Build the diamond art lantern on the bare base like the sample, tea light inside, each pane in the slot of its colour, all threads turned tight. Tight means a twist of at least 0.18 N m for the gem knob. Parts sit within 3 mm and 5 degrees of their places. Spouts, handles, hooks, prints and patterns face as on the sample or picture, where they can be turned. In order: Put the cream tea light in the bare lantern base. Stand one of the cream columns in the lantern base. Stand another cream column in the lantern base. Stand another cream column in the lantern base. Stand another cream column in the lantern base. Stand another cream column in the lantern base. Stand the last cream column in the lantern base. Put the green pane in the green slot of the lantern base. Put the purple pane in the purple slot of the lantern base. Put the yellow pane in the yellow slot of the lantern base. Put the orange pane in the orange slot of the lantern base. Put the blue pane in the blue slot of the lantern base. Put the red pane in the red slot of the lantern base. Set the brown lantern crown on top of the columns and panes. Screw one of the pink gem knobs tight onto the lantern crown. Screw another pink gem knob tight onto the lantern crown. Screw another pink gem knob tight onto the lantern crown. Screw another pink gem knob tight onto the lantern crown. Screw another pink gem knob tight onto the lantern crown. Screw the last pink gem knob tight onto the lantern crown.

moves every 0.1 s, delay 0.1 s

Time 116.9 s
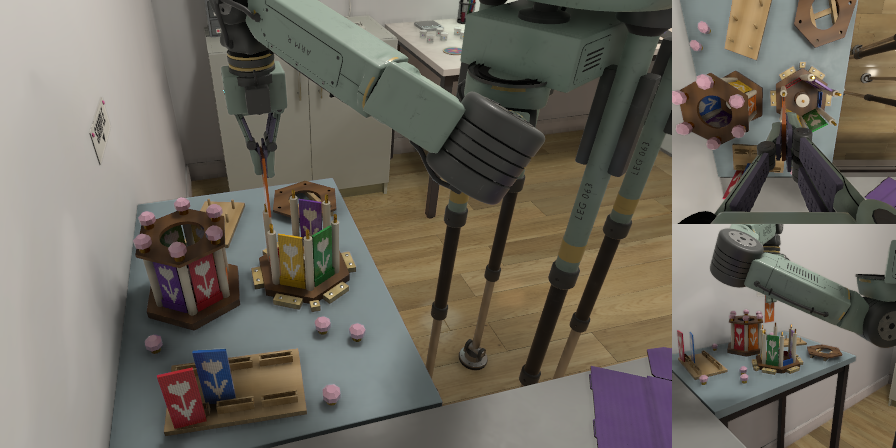C536 R470594424501600500597499524003e538562372

hold
R500508500500500501500
R500519501
R500534500
R499544500501499500500
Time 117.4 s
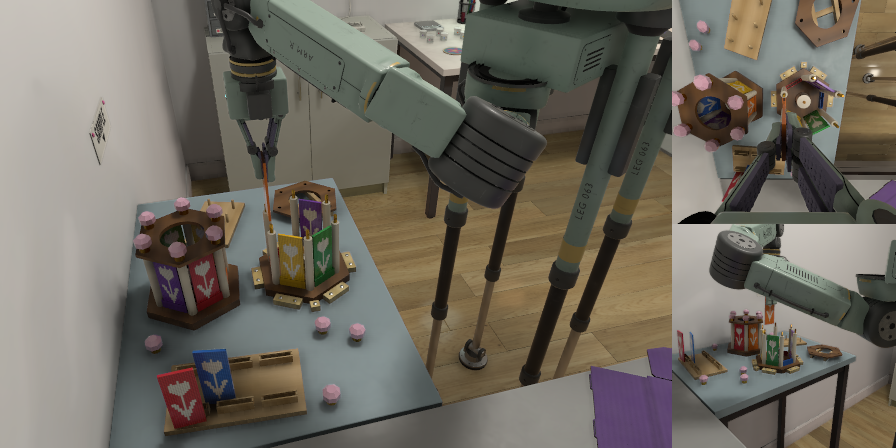C536 R470597424500600500597500524003e538564371

R499548500
R500545500
R500534500
R500521500
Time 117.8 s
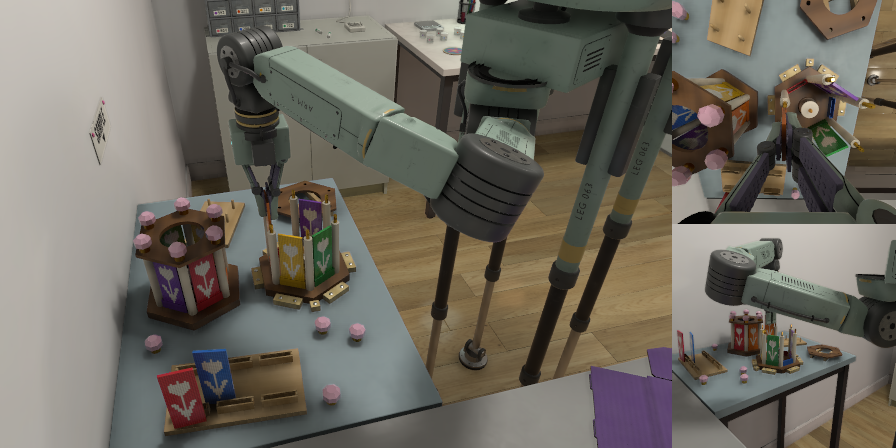C536 R469616424500600501597500525003e539573368

R500510500
hold
hold
hold
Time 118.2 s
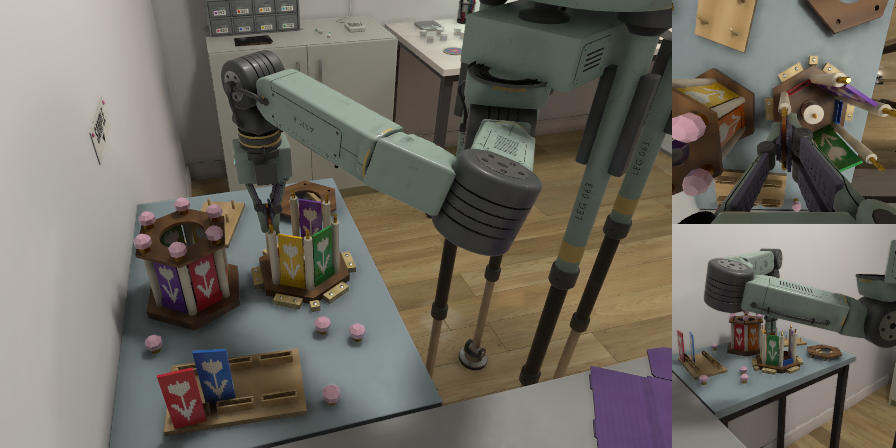C536 R469622424500600501597500525003e539576367

hold
R500500500
R501501500499501500500
R501502500
R500504500
R500505500
